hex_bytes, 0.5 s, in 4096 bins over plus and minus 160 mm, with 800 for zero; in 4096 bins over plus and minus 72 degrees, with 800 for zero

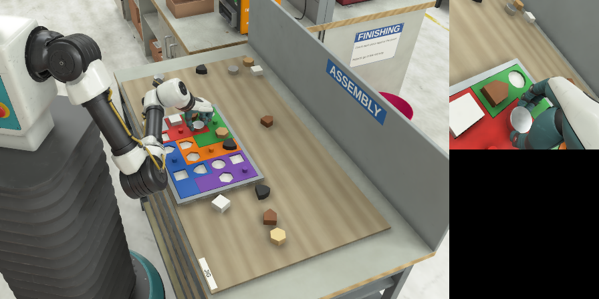R -89 976 1179, 0 100 2, 71 -1 70, 37, tips 15 20 124, 24 72 126, 7 72 125, -10 43 56, -22 41 51. Base. Camera 1021, 0 68 73, 100 0 0

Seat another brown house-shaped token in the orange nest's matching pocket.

80080080080080080083C7FE7B78027FF8517F680185A8038027FC8297F97F982F800800800
